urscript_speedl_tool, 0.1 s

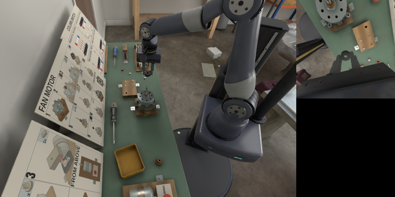R 25 532 656, 0 100 0, -100 0 1, 29. Base. Camera 652, 4 75 67, 100 -5 0

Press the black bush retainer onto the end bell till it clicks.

speedl(in_tool([0.155, 0.017, -0.100, 0.03, 0.01, -0.69]), a=5)
rq_move(255)
set_base([0.000, 0.000, 0.00])
